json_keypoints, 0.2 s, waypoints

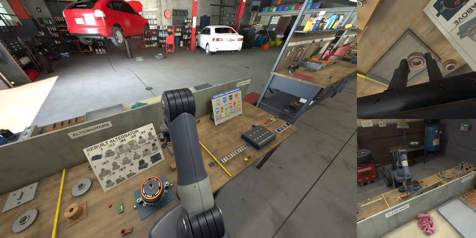R 536 -115 134, 21 -12 -97, 49 87 0, 34. Base. Camera 16 110 821, 67 -39 -63, -50 -87 0
{"arm": {"points": [510.6, -99.7, 250.1, 522.6, -137.9, 133.9, 549.1, -91.2, 133.6]}, "base": [0.0, 0.0, 0.000]}

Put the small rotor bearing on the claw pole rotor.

{"arm": {"points": [478.0, -57.9, 260.3, 497.4, -81.0, 143.8, 507.5, -63.4, 143.7]}, "base": [0.2, 0.3, 0.000]}
